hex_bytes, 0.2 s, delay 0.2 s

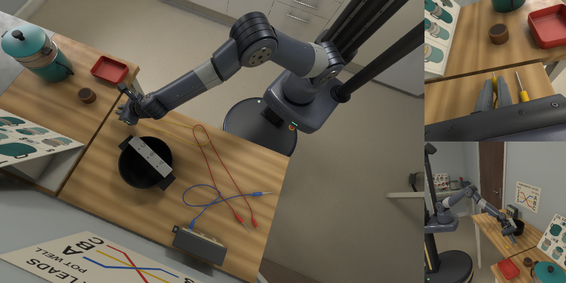R -307 694 331, -75 63 21, 27 1 96, 11. Base. Camera 751, 7 95 29, 100 -7 0

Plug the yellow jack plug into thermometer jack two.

7F26CC5EC90280870CFFF800800800
